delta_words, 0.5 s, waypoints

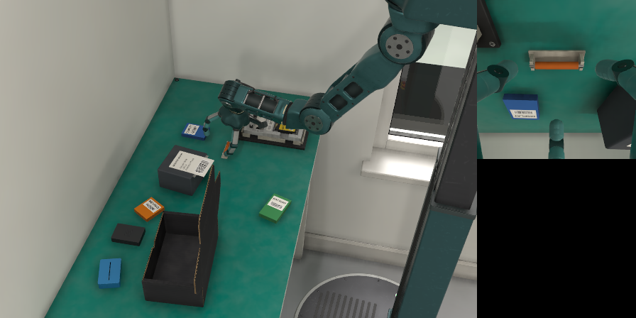R -52 1289 1475, -33 94 8, -66 -17 -73, 91, tips 0 -54 153, 47 27 152, -46 27 153. Base. Camera 1340, 0 68 73, 100 0 0

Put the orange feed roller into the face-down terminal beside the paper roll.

R left 8 down 21 away 2 tipaway 0 open 1i500500500m500500500 B500500500
